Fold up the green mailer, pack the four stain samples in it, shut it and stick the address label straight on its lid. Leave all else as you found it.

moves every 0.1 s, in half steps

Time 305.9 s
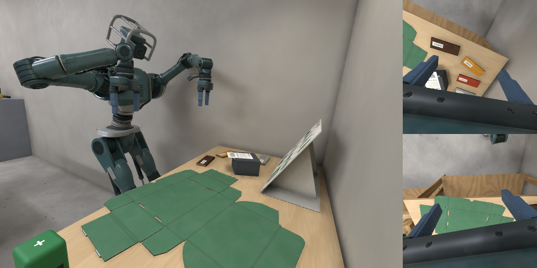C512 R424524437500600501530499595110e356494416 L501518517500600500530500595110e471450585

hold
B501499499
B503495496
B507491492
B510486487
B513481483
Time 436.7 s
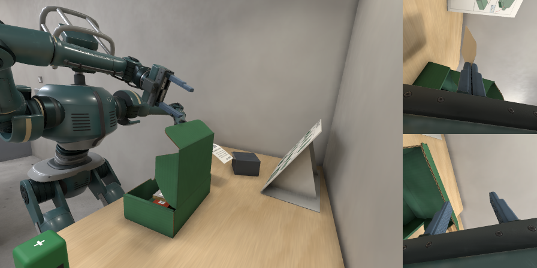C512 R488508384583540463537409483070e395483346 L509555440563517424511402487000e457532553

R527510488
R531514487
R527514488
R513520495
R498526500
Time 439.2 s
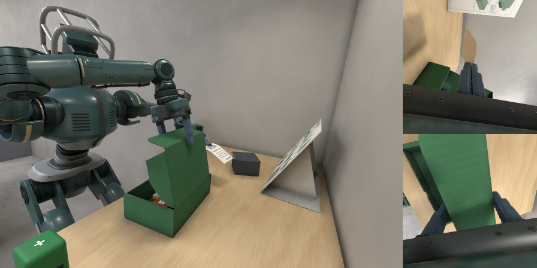C512 R483541386528595487587469461076e408497349 L509555440563517424511402487000e457532553

hold
R484506505502500502503e494494495
R469514511503500508511
R460518516505498513500
R460522518506498517507
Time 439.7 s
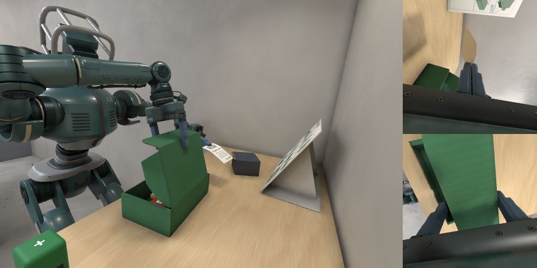C512 R477543389522597490589475461092e406497348 L509555440563517424511402487000e457532553

R458524516508500519500
R461524514508500521504
R466524515508500521500
R471524513508500519500
R475524510508500517500
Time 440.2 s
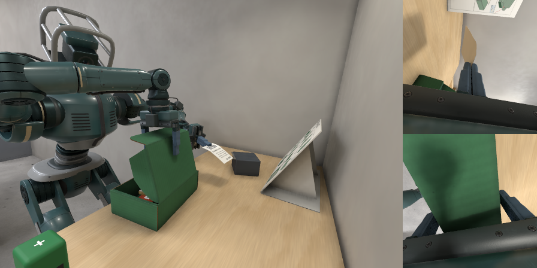C512 R469549393508600496591492460099e407500347 L509555440563517424511402487000e457532553

R481522508507500515500
R487520507505500511500
R489516505503500508500
R492510501501500506500
hold
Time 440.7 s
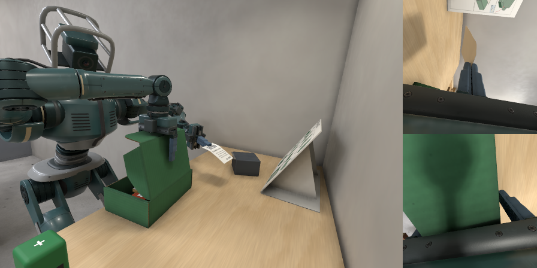C512 R466553394499600500592501460099e408503346 L509555440563517424511402487000e457532553

R500502500
hold
hold
R515488493500500498500
R527474488
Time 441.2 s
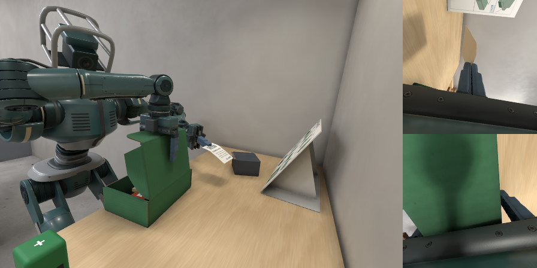C512 R468551393499600501592501460099e408503347 L509555440563517424511402487000e457532553

R525446488498500498500
R515422493498500498500
R506404497
R504404498500500498485
R508422499
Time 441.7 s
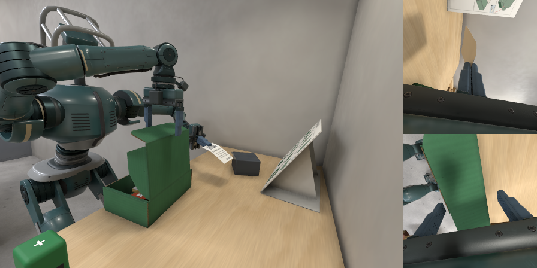C512 R471530392500600500592500460092e408494352 L509555440563517424511402487000e457532553

R514446495500500500474
R517470494
R517486492500500500478
R517496492
R517502494498500500485
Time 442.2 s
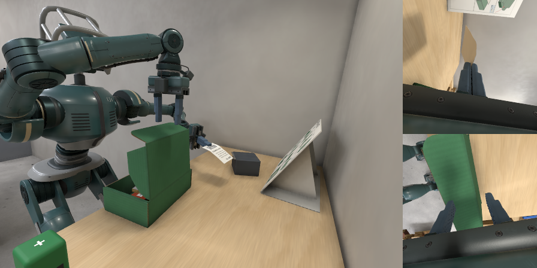C512 R475524390500600500592500460052e410491357 L509555440563517424511402487000e457532553

R517506494
R515506493
hold
hold
R500500500
hold
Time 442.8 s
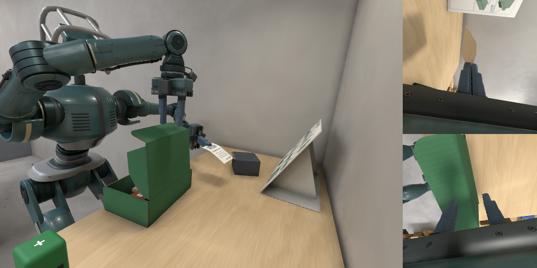C512 R477525389500600500592500460046e412492359 L509555440563517424511402487000e457532553

R500502500500500500492
R496510502
R492520503502500500491
R489526505
R487528505500500500496
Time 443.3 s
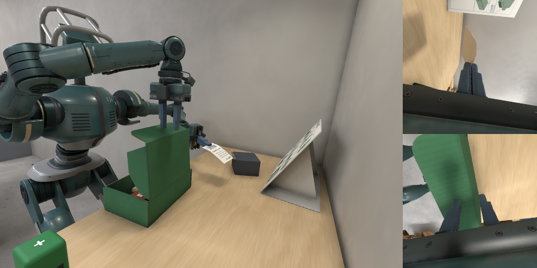C512 R475529390500600500592500460030e411494356 L509555440563517424511402487000e457532553

R483526506
R481524508
R477522510e488500483
R475520510
R473518510498498498500
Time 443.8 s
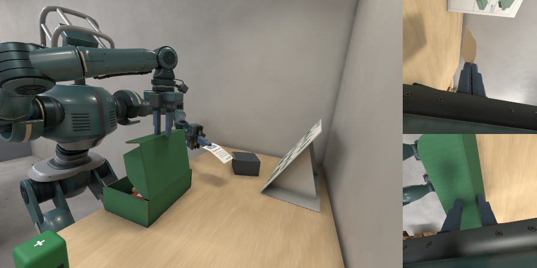C512 R470535392500600500592499460030e408495352 L509555440563517424511401487000e457532553

R475518510
R475518510498500496500
R477518508
R486512505498500498500
hold
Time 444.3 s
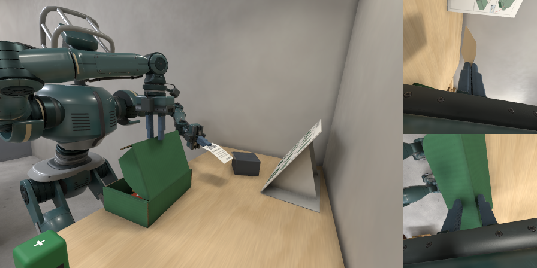C512 R465538394503600499592496460030e405495348 L509555440563517424511402487000e457532553

hold
hold
R494508503498500498500
R485514507499500494500
R481520508497500492500
R481522508497500492503
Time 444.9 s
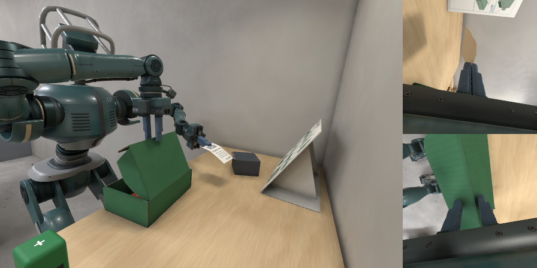C512 R462540396507600497592493460030e404495346 L509555440563517424511401487000e457532553

R483524506497500494500
R483524506497500494500
R481524508497500492500
R481524506497500492500
R490516503
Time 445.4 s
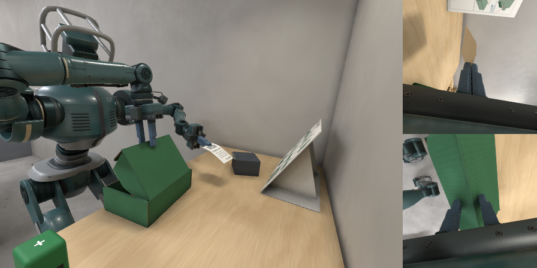C512 R457545398514599494591485461034e401496343 L509555440563517424511401487000e457532553

R498508500498500500497
R502504500500500500496
hold
hold
hold
